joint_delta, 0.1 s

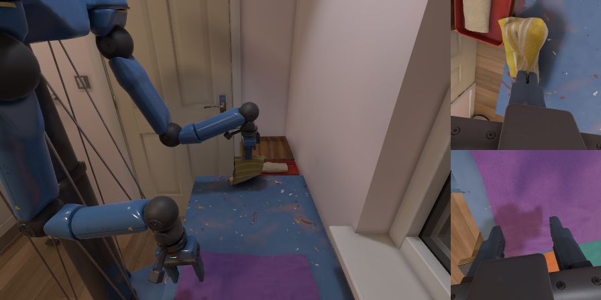R joints 5 -19 123 1 -96 -95, 346 -236 916, 14 0 -99, 99 -1 14, 60. L joints 3 15 96 -12 -111 -2, 518 281 975, -1 19 -98, 9 -98 -19, 2. Torso joints 788. Base. Camera 494 -612 1504, -7 87 -48, 100 6 -5

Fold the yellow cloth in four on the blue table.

R499500501500500500500 L529513520512490428501 B500500500
